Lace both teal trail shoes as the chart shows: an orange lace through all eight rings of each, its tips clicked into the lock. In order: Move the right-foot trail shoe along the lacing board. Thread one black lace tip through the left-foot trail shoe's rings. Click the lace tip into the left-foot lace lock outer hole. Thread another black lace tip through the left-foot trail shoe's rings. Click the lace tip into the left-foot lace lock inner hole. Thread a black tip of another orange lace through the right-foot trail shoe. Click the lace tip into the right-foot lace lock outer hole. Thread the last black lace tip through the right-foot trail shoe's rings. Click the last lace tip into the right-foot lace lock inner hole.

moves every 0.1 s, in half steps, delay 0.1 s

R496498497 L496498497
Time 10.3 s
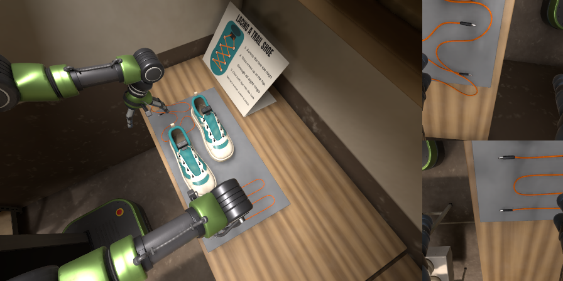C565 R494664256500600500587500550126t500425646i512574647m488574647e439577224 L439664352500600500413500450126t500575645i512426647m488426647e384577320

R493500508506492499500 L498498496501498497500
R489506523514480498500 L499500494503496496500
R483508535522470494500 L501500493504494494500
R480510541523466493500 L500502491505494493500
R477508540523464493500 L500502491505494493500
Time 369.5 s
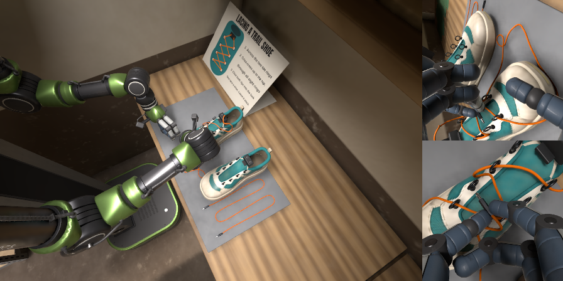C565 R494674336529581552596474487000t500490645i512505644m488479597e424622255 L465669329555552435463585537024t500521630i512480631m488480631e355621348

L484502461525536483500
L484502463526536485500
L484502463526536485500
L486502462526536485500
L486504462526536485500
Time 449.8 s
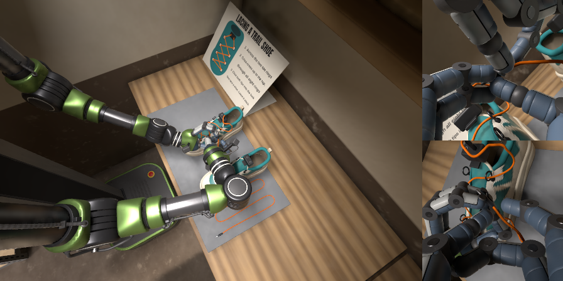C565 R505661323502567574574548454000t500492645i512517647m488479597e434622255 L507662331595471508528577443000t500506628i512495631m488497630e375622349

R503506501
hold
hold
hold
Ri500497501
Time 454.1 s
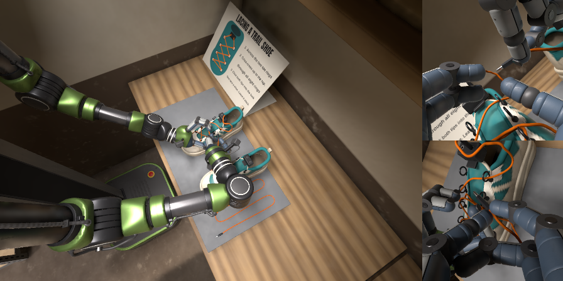C565 R506663324502567574576548455000t500492645i512506645m488479597e435621255 L502663335596472506525572435014t500516629i512485631m488485631e369622350

R497510504503494488500 L485500520468526517500
R499510503503494488500 L487502519471526523500
R499510503503494488500 L488502521476524529500
R499510503503494488500 L488502521481522534500
R499510503503494488500 L491500522487520537500
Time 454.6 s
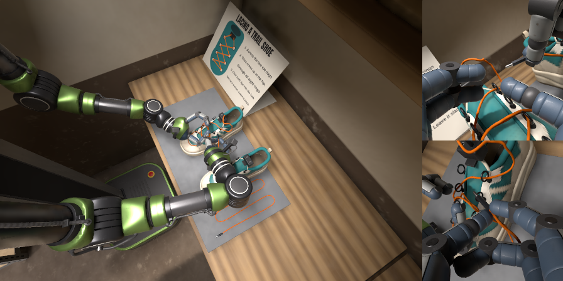C565 R506666325505565576581541459000t500492645i512506645m488479597e435621256 L499664339599487493501558418014t500516629i512485631m488485631e367622350

R499510503504494489500 L493500521493518541500
R499510503504494489500 L496500520498516543500
R499510503504494489500 L497500517503514543500
R498510501504494489500 L498500514506510544500
R499510503504494489500 L498502514510508544500
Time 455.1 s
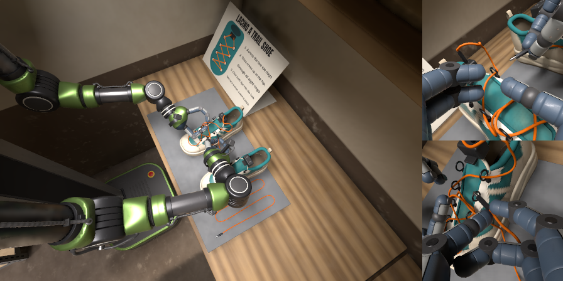C565 R506668326507562578587535465000t500492645i512506645m488479597e436621256 L498665343596520480472550418014t500516629i512485631m488485631e368622350

R499510503504492489500 L499500512514504542500
R499510503503492488500 L500500513515502541500
R499510503503492488500 L501500511518500542500
R499510503504494489500 L500500509520498541500
R499510503504494489500 L502500504522498541500
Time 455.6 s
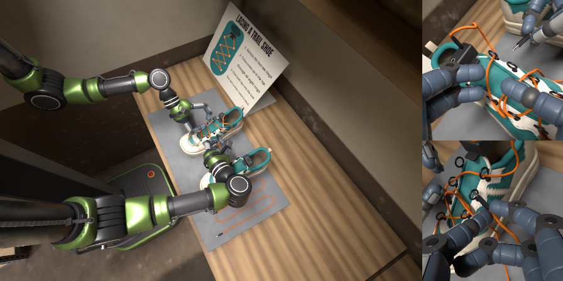C565 R506670326508559580591529470000t500492645i512506645m488479597e437621256 L498666346586548481457548424014t500516629i512485631m488485631e373622351

R501510502504494489500 L503502501524496540500
R501510502504492489500 L505504496524494540500
R501510502505492491500 L504504494524494537500
R499510503505492491500 L505506491524492537500
R499512503504492489500 L505506491526492536500
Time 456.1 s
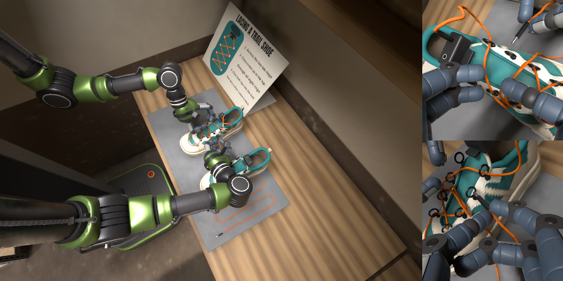C565 R507673327507556583594523476000t500492645i512506645m488479597e439621257 L499668346567574496445546431014t500516629i512485631m488485631e385621352

R499512503504492489500 L504506489528490535500
R500510504505492491500 L502504490526488532500
R499506503 L501502493519492522500
hold
R497500499499500498500
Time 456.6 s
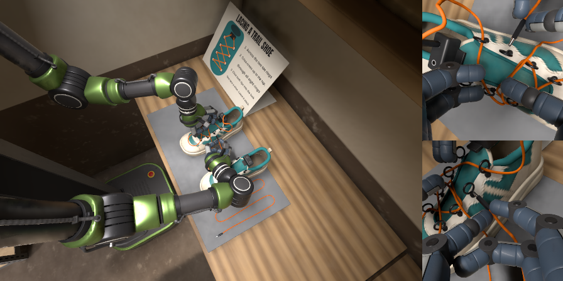C565 R507675328506553584597518481000t500492645i512506645m488479597e441620257 L499669345551585513440546434014t500516629i512485631m488485631e394619350

hold
R496498502 L498498501500500500500
hold
hold
R495498504502500504500
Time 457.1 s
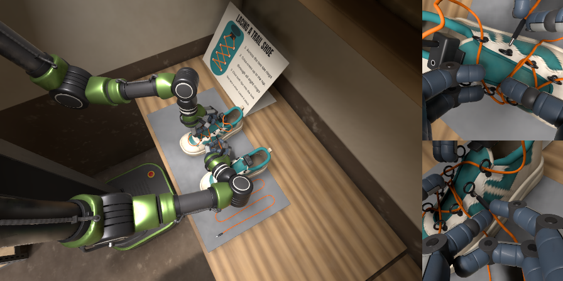C565 R507675328507554584597517481000t500492645i512506645m488479597e441620257 L499669345550586513439545435014t500516629i512485631m488485631e396619350

R493498508503502505500
R490498511503502505500 L497498499501500502500
R489498514
R490496516
R491496518501500502500 L497500499
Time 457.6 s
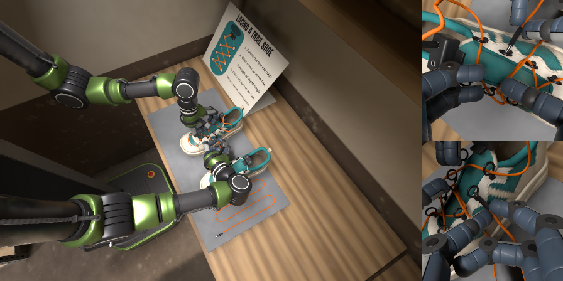C565 R506675330506553585596520480000t500492645i512506645m488479597e441620258 L499669345549586514439545435014t500516629i512485631m488485631e396619350

R491496518505500506500 L497500499502498499500
R492498515511500513500
R491498513518500518500 L497500499503498501500
R492498511519500522500 L498500501501500502500
R495498507515500517500
